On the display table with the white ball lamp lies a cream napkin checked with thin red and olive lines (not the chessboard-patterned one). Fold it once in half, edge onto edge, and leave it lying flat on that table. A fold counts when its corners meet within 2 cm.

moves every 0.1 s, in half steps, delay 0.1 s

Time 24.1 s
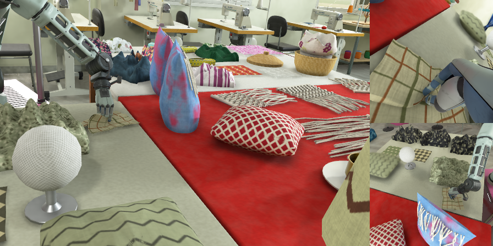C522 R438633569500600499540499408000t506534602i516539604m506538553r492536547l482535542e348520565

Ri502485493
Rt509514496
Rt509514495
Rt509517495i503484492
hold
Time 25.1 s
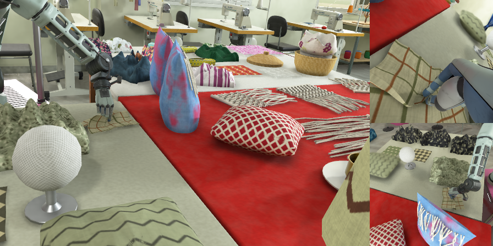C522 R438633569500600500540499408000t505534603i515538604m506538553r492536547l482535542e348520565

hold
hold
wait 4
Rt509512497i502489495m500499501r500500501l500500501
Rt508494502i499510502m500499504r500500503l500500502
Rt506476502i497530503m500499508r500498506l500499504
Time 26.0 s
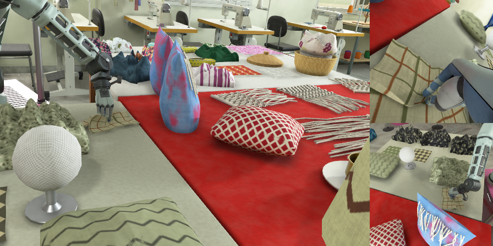C522 R438633569500600500540499408000t504534603i515538604m506538553r492536547l482535543e348520565

Rt508470502i498534502r500498507l501498504
Rt507467500i498538499m500500505l500499503
Rt505480498i500536493m500500503r500499503
Rt501494499i500529492l500500501
Rt501500500i500512497r500500501l500500501
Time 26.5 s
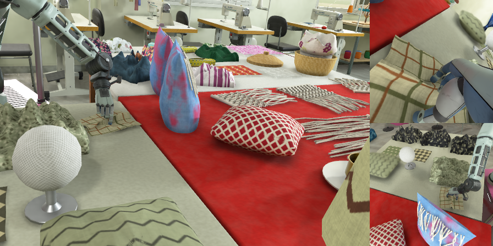C522 R438633569500600499540499408043t512502604i513578603m506537562r492534555l482534547e348520565

R500504502500504500500i500496503l501499503
R498504501500510500500i500490505
R498504501498516500500t501502501
R498502501498520500500t502502501i499495502
R500504502498518500500t503502501i499496501
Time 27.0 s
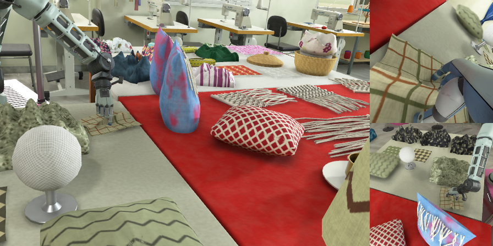C522 R438633569500600500532500405043t510502604i513578605m506537562r492534556l482533550e349521565

R500506502498514500500t504502500
R498506501500510500500t503509500i500489500m500500499r500500499l500500499
Rt504522499i502477498m500500497r500500498l500500498
Rt503534495i503465494
Rt502526496i502474495m500500497r500500497l501500498
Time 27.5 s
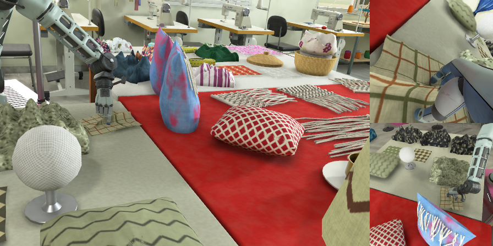C522 R438632569500600500524500403028t512511604i513565605m506537560r492534554l482533549e351521566

Rt502516497i501489497m500500497l501500498
Rt500503500i499500501r500500498
Rt500497502i499504503m500500497r500500498l500500498
Rt500496502i499505503r500500498l500500498
Rt500495502m500500498r500500498
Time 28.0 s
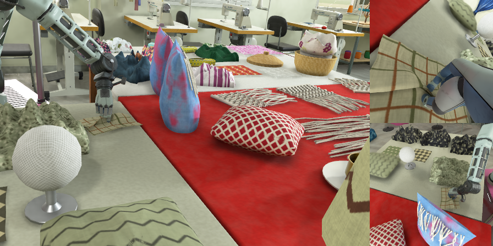C522 R438633569500600500524500403000t513531602i514548603m506537556r492534551l483533546e351522566

Rr500501499l500501499
Rm500500501l500501500
Rr500501501l500500501
Rt500491503i499508503
Rt499478504i498522504m500500504r499500503l500500502
Rt500467503i499534502m499500504l500500503
Rt500465500i499537499r500500503
R498510500500500502500t501467495i501533494
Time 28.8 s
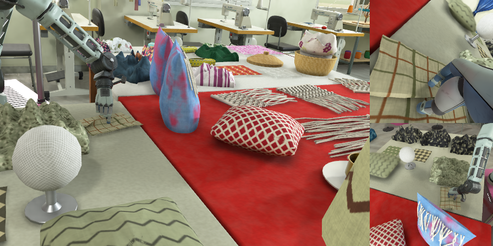C522 R438632569500600500524500403030t512511607i512570607m505537560r491534553l482534548e351521566

Rt501474493i501515496m500500503r500500502l500500501
Rt501481493i500503499l500500501
Ri500499500
R498502501t500502501
R498504501t500507503i500497501
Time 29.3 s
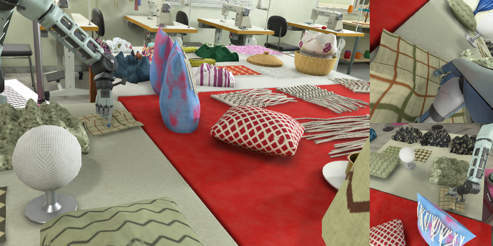C522 R438633569500600500524500403071t513481600i513591603m505537563r491534555l482533549e352522566

R498504501
Rt500509503i500495502
Rt500510503
Rt500510504i500494502
Rt500510503i500494502
Rt500509503i500494502
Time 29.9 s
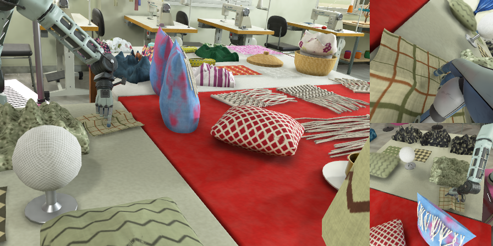C522 R438633569500600500524500403065t513486602i513591603m505537563r491534555l482533550e352522566

hold
Rt500510503i500494502
R498506501498502500500t500510503i500494502
R500506502498510500500t500511503
R501506502498518500500
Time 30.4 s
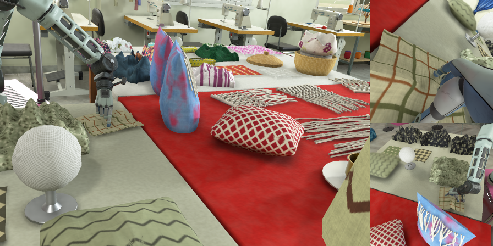C522 R438633569500600500522500402063t512488603i513589604m505537563r491534555l482533550e352522566

R503506505500526500500i500494501
R503506505500530500500t504509503
R503508505498526500500t505507502i500494501
R501508504498520500500t506505502i500494502
Rt509504502i500494502
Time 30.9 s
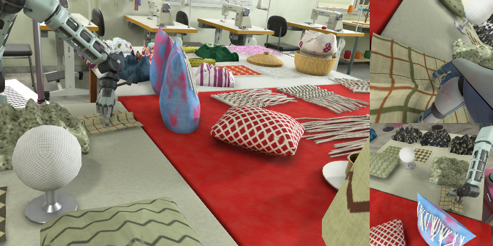C522 R439633570500600500501500400055t507493604i513585604m505537563r491534555l482533550e356524567

Rt510503502i500493502
Rt510502501
Rt510501501i500493502
Ri500493501
Rt508501500i500492501
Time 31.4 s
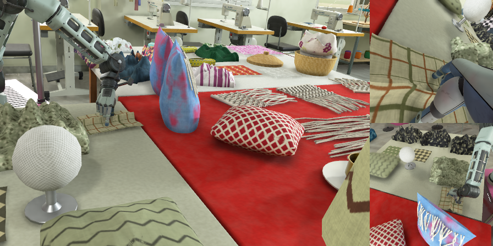C522 R439633570500600500498500400056t513492604i513584605m505537563r491534555l482533550e357524568

Rt506501500i500493501
Rt505501500
Rt503501500i501493501
Rt502501500i501493502
Rt501501500i501492502
Rt500501500
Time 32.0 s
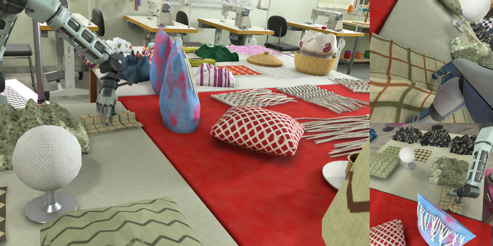C522 R439633570500600499498499400057t517490603i513583605m505537563r491534555l482533550e357524568

Rt499501500
Rt499501500
Rt498502500
Rt498503500
Rt497503500
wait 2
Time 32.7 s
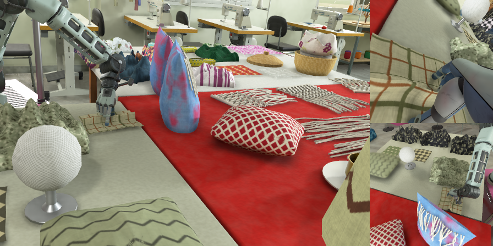C522 R439633570500600498498498400055t514492603i513583605m505537563r491534555l482533550e358524568

Rt498502500
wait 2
R498490501
R498482501502498500500t498501501
R498476500502486500500t500498501i501501500
R499472498500474502500t500497501i499511498
R499478498500466500500t501496500i499512497
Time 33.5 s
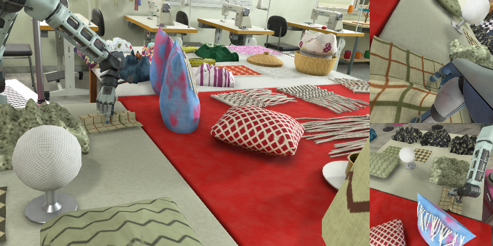C522 R439630570500600499502499400051t512493604i514576607m505537563r491534555l482533550e355522569

R498490500500464500500i499509498
R497498497500470500500e478492490
R498496500500476500500
R500498502500486500500
R500498502
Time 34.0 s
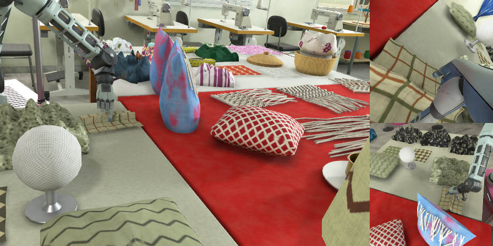C522 R439628570499600499530499405060t513490603i513587604m505537563r491534555l482533550e348519568

Ri500502499
hold
hold
Ri500503499
hold
hold
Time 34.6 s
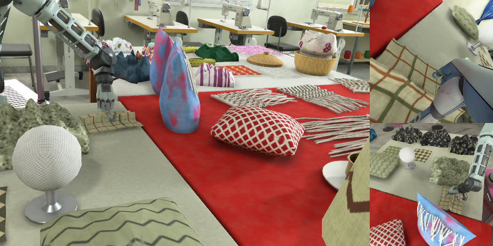C522 R439628570499600499532499405060t513490603i513586605m505537563r491534555l482533550e348519568

hold
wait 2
R500498500500496500500t500511501i500493501l501499501
R502498500500494500500t500516501i500488501
R502500500500494500500i500488501
R502500500500494500500t500511500i500492499
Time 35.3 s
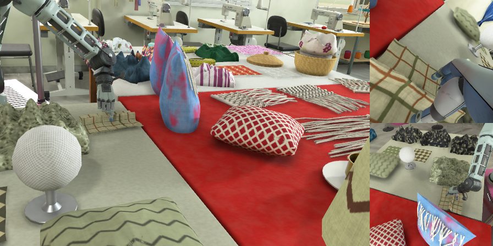C522 R439628569499600499534499406044t513501605i513579606m505537563r491534555l482533550e348519568

Ri500492499
Rt500508500i500497500m500500499l500500499
R500498502t501521497i501483499m500500498r500500498l500500498
Rt500503500i500495500m500500499r500499500l500501500
Rt501516497i502480497m500500498r500500499l500501499
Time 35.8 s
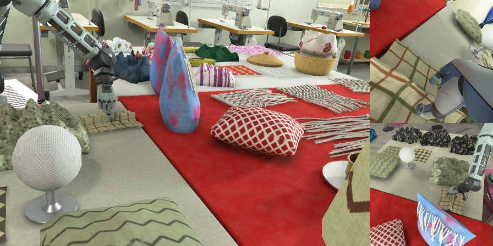C522 R440628569499600499536499407020t513518604i513565605m505537562r491534554l482533549e348519567

Rt499490501i499506500m500500501r500500501l500500501
hold
hold
hold
hold
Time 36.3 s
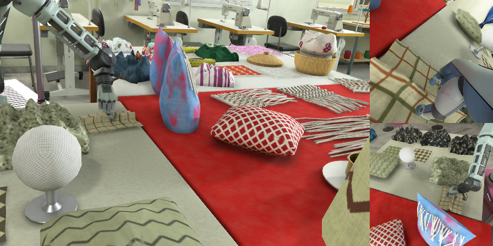C522 R440628569499600499536499407028t512512604i512567605m505537562r492534555l482533550e348519567

R500500500
R500504500
R498508501
R498510501
R498510501
R500508502
